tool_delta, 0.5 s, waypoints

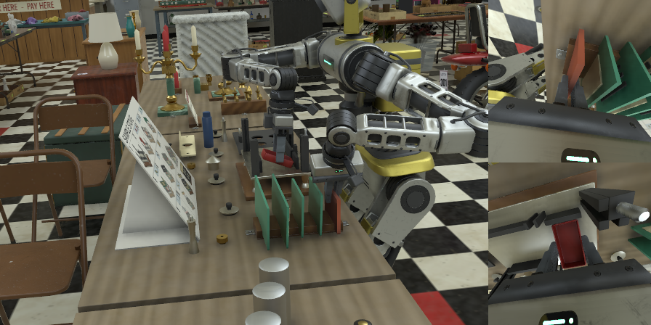R 66 498 1546, -10 99 -1, 11 0 -99, 45. L 176 524 1287, -4 90 42, -99 0 -10, 8. Base. Camera 596, -2 32 95, 100 6 0

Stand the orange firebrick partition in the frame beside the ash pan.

R498500511499535500490 L500500500500500500492
